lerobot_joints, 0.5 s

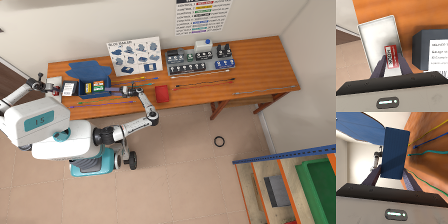R joints 48 66 -73 89 -5 60 -24, 459 -168 914, 15 99 -1, -1 -1 -100, 73. L joints 96 54 -107 92 -96 67 -141, 556 314 831, 24 -1 -97, -2 -100 0, 41. Torso joints 300. Base. Camera -200 -592 2217, 32 -3 -95, -10 -100 0
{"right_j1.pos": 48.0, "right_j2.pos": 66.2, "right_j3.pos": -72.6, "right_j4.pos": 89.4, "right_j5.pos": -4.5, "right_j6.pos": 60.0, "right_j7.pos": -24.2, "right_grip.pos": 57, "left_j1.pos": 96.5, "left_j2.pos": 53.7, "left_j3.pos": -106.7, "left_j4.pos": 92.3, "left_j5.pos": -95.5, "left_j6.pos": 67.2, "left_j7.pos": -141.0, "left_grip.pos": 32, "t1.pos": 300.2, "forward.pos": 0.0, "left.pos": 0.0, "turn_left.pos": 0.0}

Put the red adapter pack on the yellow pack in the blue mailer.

{"right_j1.pos": 47.7, "right_j2.pos": 66.0, "right_j3.pos": -72.5, "right_j4.pos": 89.2, "right_j5.pos": -4.1, "right_j6.pos": 60.2, "right_j7.pos": -24.8, "right_grip.pos": 50, "left_j1.pos": 101.8, "left_j2.pos": 54.3, "left_j3.pos": -103.6, "left_j4.pos": 92.9, "left_j5.pos": -91.9, "left_j6.pos": 74.4, "left_j7.pos": -142.4, "left_grip.pos": 25, "t1.pos": 300.4, "forward.pos": 0.0, "left.pos": 0.0, "turn_left.pos": 0.0}
